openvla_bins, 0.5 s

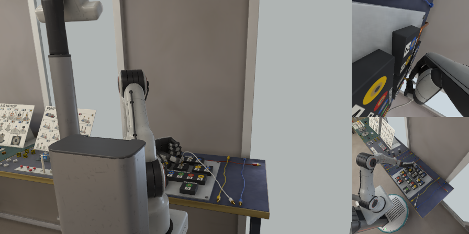R 40 229 1349, 90 39 -20, 28 -13 95, 0, tips 25 52 155, 26 78 157, 9 64 89, -15 62 79, -31 59 72. Base. Camera 1477, -2 -97 -26

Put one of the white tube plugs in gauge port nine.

128 132 129 128 128 128 0 128 124 130 127 132 130 128 128 128 128 128 128 128 128 128 128 128 128
